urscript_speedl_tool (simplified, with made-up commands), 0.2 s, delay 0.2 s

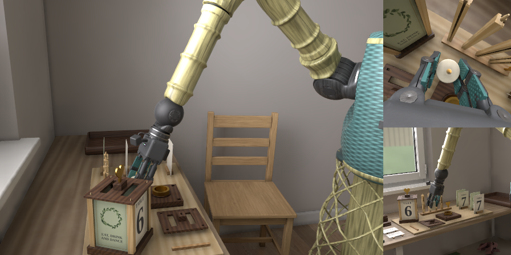R -150 419 886, -39 90 -19, -43 0 90, 39. Base. Camera 1275, 1 26 96, 100 -3 0

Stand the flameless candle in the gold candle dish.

speedl(in_tool([-0.144, 0.099, -0.098, -0.05, 0.01, 0.12]), a=5)
rq_move(184)
set_base([0.000, 0.000, 0.00])
